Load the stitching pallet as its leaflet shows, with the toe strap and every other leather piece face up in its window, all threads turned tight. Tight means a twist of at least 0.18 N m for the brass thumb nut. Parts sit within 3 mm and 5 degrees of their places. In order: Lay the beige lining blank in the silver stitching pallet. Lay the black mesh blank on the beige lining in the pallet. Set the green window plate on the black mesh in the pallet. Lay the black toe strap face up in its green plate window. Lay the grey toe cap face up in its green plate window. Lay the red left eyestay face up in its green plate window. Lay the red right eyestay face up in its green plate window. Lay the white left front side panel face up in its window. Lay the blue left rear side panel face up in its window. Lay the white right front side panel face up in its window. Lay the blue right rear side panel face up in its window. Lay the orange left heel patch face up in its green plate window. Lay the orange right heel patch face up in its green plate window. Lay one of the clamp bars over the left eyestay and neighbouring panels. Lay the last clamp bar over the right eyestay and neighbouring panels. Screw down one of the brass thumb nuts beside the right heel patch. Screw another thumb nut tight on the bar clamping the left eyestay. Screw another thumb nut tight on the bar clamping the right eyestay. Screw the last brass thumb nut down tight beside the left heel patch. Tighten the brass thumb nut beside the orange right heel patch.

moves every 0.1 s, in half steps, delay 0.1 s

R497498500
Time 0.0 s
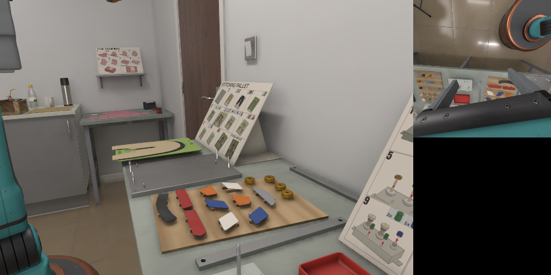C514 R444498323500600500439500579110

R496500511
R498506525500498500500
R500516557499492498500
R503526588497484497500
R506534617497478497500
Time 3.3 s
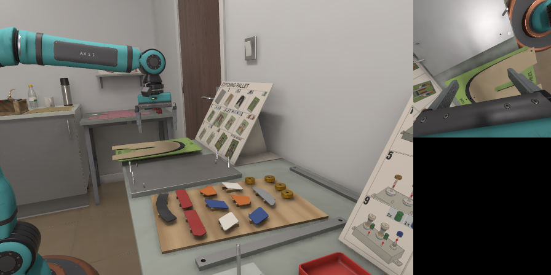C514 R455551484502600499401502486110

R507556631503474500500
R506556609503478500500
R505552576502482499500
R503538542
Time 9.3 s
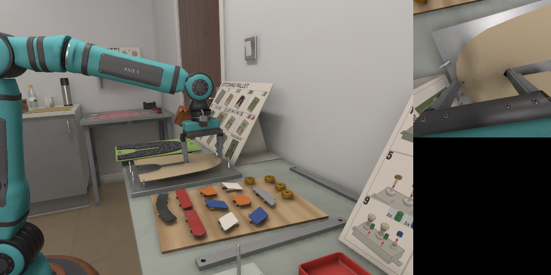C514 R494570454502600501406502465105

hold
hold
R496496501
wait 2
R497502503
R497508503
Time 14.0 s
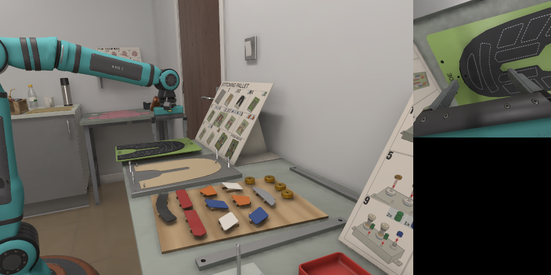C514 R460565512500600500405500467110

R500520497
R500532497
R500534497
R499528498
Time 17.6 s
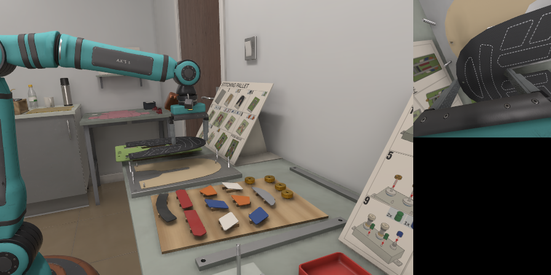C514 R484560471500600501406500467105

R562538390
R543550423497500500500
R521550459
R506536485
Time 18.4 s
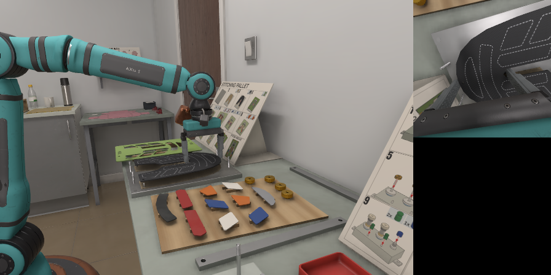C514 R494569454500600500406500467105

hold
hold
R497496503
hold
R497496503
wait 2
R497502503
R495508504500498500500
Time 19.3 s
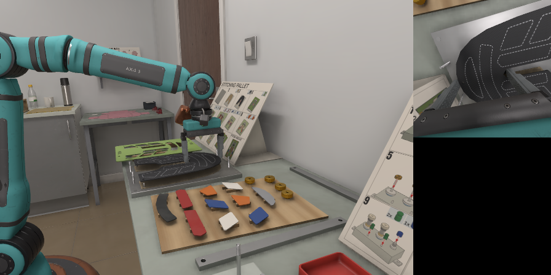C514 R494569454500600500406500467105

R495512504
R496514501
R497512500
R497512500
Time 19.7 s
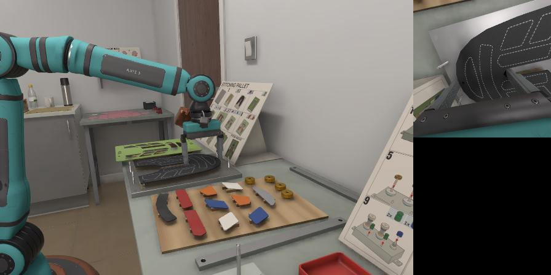C514 R494571455500600500406500466105

R497512500
R498510501
hold
hold
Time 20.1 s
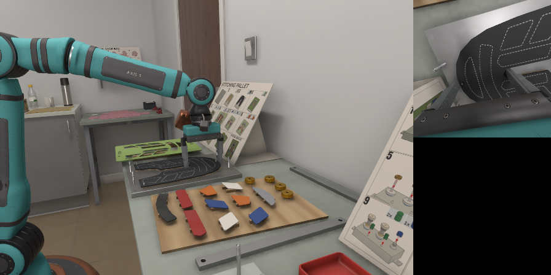C514 R494574455500600500406500466105

R497498500
hold
hold
R497498500500500500510
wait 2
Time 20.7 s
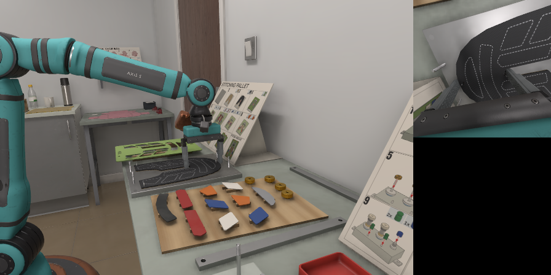C514 R494574455500600500406500466108

hold
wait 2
R496480501500506500500
R492460506500514500500
R476434525499536498500
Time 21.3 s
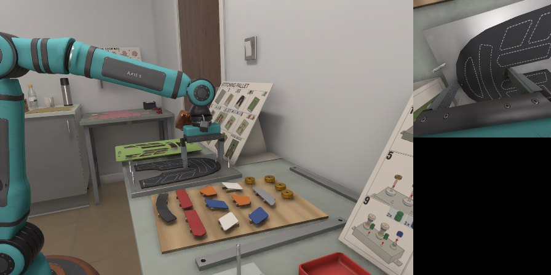C514 R494573455500600500406500467110

R456420547499558498500
R430428576500574500500
R411446594500582500500
R403468606502586499500
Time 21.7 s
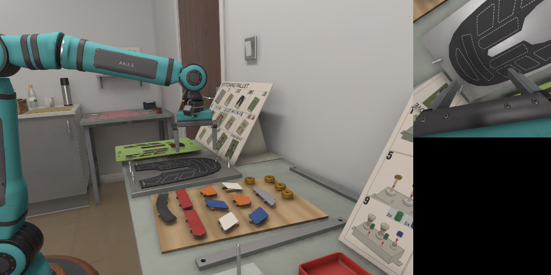C514 R486562463500600499400500499110

R397484611502586499500
R395492612502586499500
R394496613500586500500
R394500613501588502500
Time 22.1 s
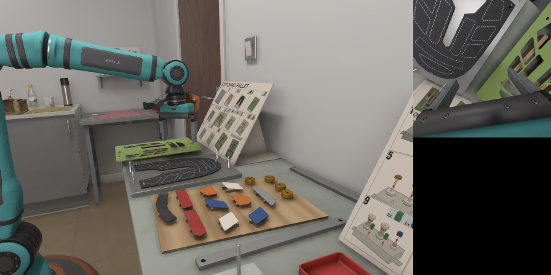C514 R470559481500600499411501546110

R395504612503588500500
R398512609502586499500
R405522601502580499500
R427532578500564500500
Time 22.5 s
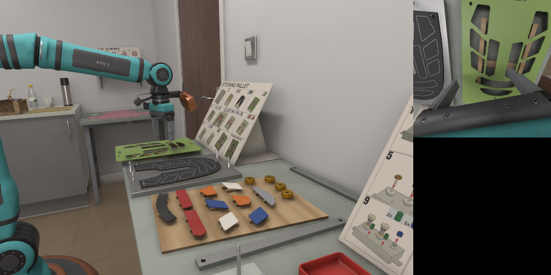C514 R454560499500600499444501583110

R453536549501546502500
R476528525501526502500
hold
hold
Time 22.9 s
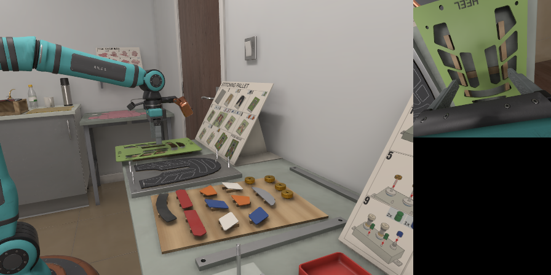C514 R446566507500600499467501594110

hold
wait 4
R500500497
hold
hold
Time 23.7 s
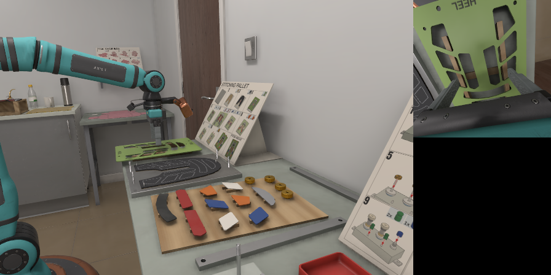C514 R446566507500600499467500594110

R499498498
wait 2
R497512500502500499460
R497526500502500499460
R497532497502502499460
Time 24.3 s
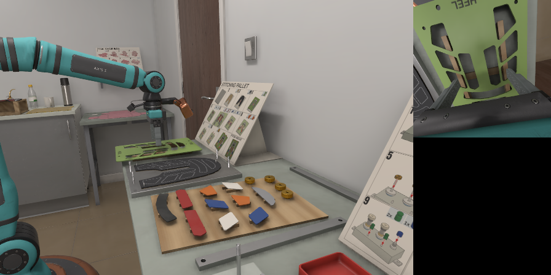C514 R446567507500600500467500594094

R499530498502502499460
R499522498
R499514498500500500500
R499506498
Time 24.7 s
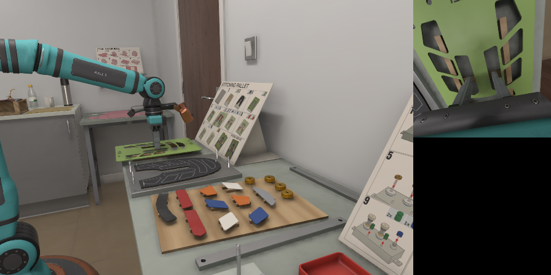C514 R446572507500600500468500595043

hold
hold
hold
R497498500500500500483
hold
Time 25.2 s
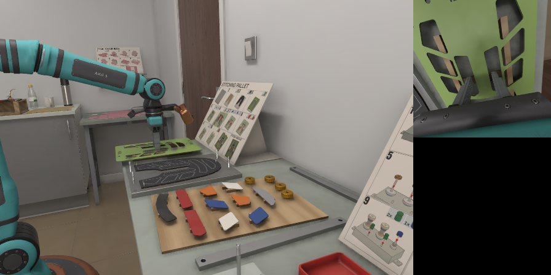C514 R446573507500600500468500595043

hold
R499498498
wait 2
R499494498
R499488498
R499480498
R502468496
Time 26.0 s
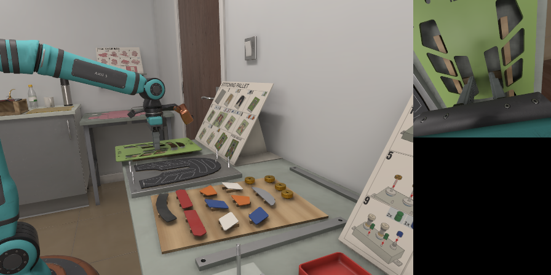C514 R446573507500600500468500595031

R511446475
R523428450
R538430417
R549448395
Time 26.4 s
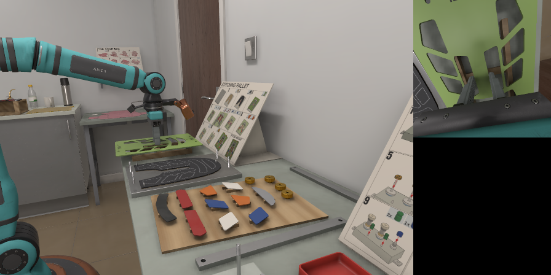C514 R448566504500600500468500595031

R557470381499498498500
R561484375
R561492372
R560496371
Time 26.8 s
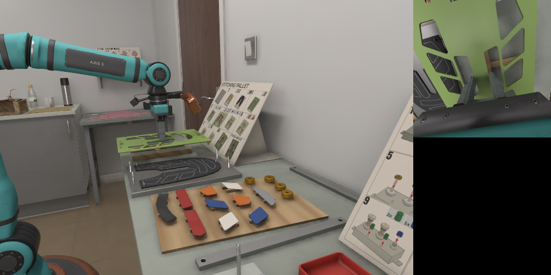C514 R457559486500600501467499594031

R560498371
R560500371
R559504374
R557510381499498498500
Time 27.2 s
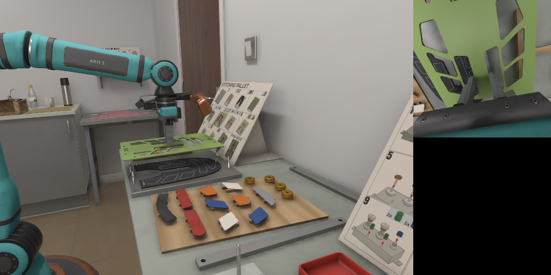C514 R466559466500600501467499594031

R543518408
R529524437
R512518467
hold
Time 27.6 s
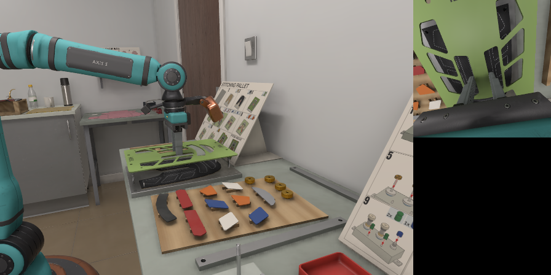C514 R474562449500600501466500594031

hold
hold
hold
R498502501
R498506501
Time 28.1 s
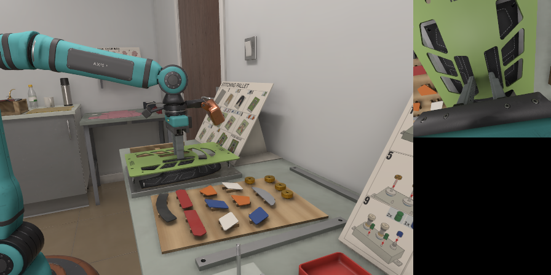C514 R475564448500600500466500594031

R497510500
R497514500
R497518500
R497522500
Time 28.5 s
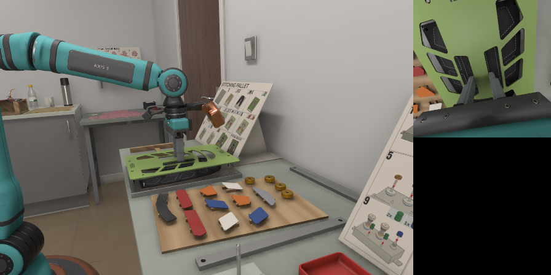C514 R475566448500600500466500594031

R497524500
R497524500
R498522501
R498518501500500500500
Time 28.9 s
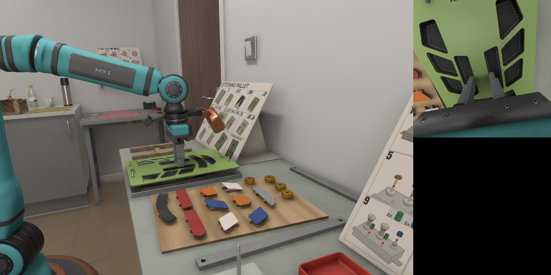C514 R475571447500600500466500594031

R497512500
hold
hold
hold
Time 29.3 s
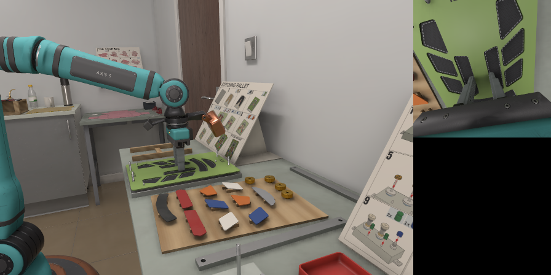C514 R475573447500600500466500594031

hold
hold
R497496503
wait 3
R497498500500500500510
hold
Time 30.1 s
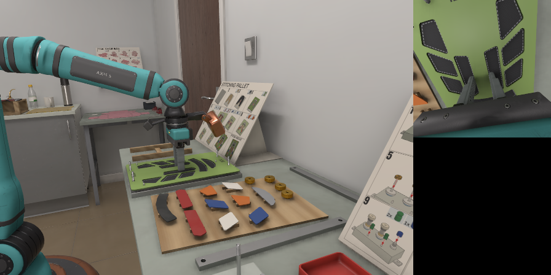C514 R475573448500600500466500594031

hold
hold
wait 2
R497480500500494500500
R496462493500484500500
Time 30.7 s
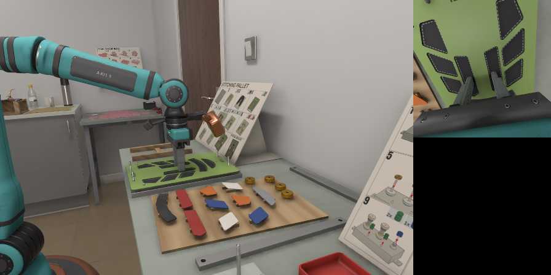C514 R475573448500600500466500594041

R494440461500460500500
R493432425500436500500
R491442388500416500500
R489462367500408500500
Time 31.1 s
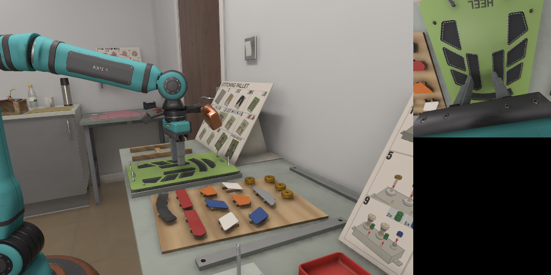C514 R475566443500600500449500586041

R489478354500404500500
R487488348500402500500
R487496345500402500500
R487504345497402500500
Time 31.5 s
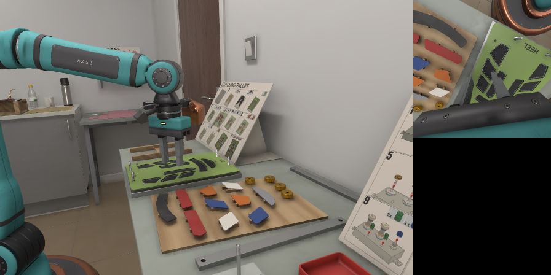C514 R473561420500600501412500548041

R488514350497404500500
R488526362497408500500
R490536397498426501500
R492540434498448501500
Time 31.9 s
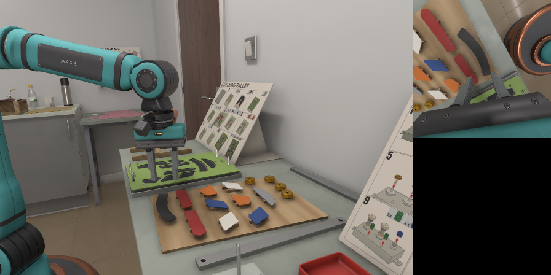C514 R471563396501600501400501496041

R495530468498472501500
hold
hold
hold
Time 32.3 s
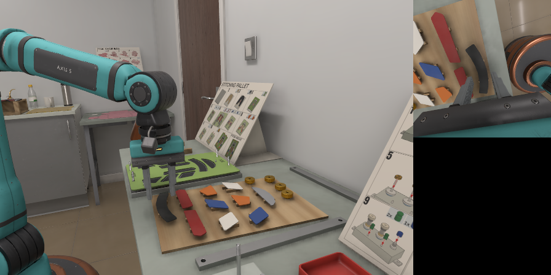C514 R471568388500600501404500473041

hold
R497510497499500498496
R497522497
R497530497
